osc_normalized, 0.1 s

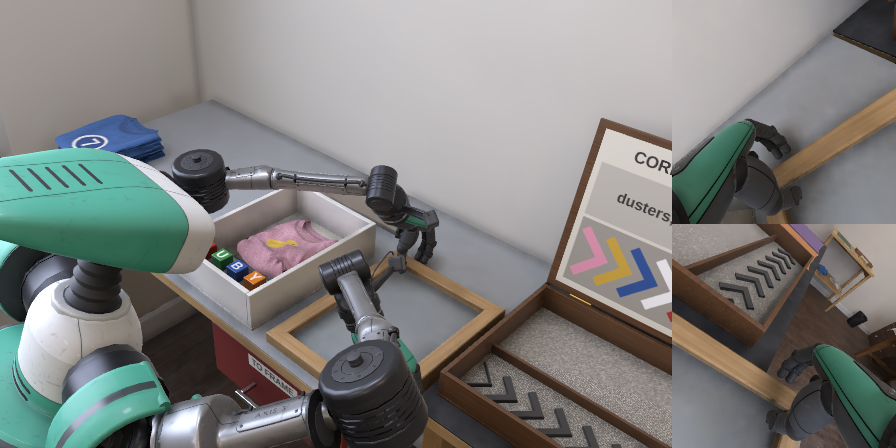R 508 -175 23, -1 6 -100, 24 -97 -6, 44, tips 15 18 124, 23 76 125, 6 77 125, -10 40 66, -21 39 60. L 744 89 23, -7 -2 -100, -97 -25 7, 44, tips 15 -18 125, 24 -77 125, 7 -77 125, -10 -40 66, -21 -39 60. Base. Camera 17 -792 873, 44 70 -56, 86 -52 2

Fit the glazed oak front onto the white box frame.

[0.002, -0.001, -0.004, 0.000, 0.000, 0.000, 0.08, 0.000, 0.000, 0.000, 0.000, 0.000, 0.000, 0.000, 0.000, 0.000, 0.000, 0.000, 0.000, 0.000, 0.000, 0.000, 0.001, -0.002, 0.006, 0.000, 0.000, 0.000, 0.07, 0.000, 0.000, 0.000, 0.000, 0.000, 0.000, 0.000, 0.000, 0.000, 0.000, 0.000, 0.000, 0.000, 0.000, 0.000, 0.000, 0.000, 0.000]
